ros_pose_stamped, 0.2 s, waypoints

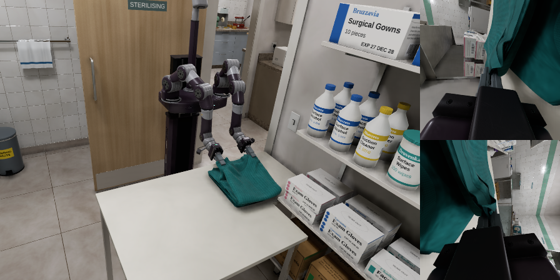R 584 -91 921, 96 -1 -29, 29 0 96, 9. L 578 128 922, 96 -1 -29, -29 1 -96, 6. Base. Camera 1679 -893 1815, -74 47 -48, 49 87 10
right_pose: {position: {x: 0.5835, y: -0.0911, z: 0.9210}, orientation: {x: 0.571, y: 0.566, z: 0.417, w: 0.424}}
right_gripper: {position: 0.0086}
left_pose: {position: {x: 0.5785, y: 0.1277, z: 0.9218}, orientation: {x: -0.563, y: 0.573, z: -0.423, w: 0.420}}
left_gripper: {position: 0.0064}
base: {forward: 0.0000, left: 0.0000, turn_left: 0.000}

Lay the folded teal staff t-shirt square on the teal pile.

right_pose: {position: {x: 0.5724, y: -0.0906, z: 0.9110}, orientation: {x: 0.567, y: 0.564, z: 0.424, w: 0.425}}
right_gripper: {position: 0.0069}
left_pose: {position: {x: 0.5673, y: 0.1282, z: 0.9118}, orientation: {x: -0.564, y: 0.568, z: -0.423, w: 0.424}}
left_gripper: {position: 0.0054}
base: {forward: 0.0003, left: 0.0007, turn_left: 0.000}
